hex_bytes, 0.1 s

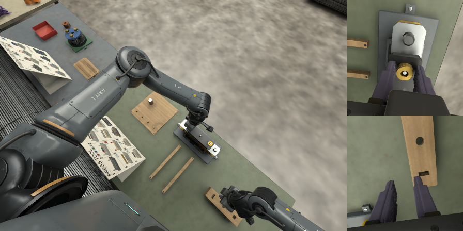R 258 807 -120, 0 100 0, -69 0 -72, 29. L 106 781 232, 0 100 0, 72 0 69, 33. Base. Camera 939, 0 93 36, 100 0 0

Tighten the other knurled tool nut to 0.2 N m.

800800800800800800B028008008008027FD56EA65800800800
